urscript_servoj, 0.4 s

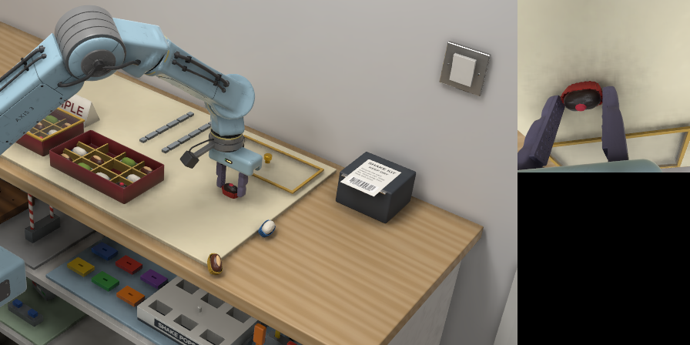R joints 50 42 26 90 -38 63 -33, 528 -311 912, 0 0 -100, 1 100 0, 41. Torso joints 477. Camera -643 -1139 1850, 71 45 -54, 58 -81 8
servoj([0.8742, 0.7290, 0.4561, 1.5672, -0.6691, 1.0932, -0.5793])
rq_move(111)
set_torso([0.477])

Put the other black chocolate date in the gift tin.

servoj([0.8768, 0.7012, 0.4617, 1.5553, -0.6652, 1.1368, -0.6046])
rq_move(113)
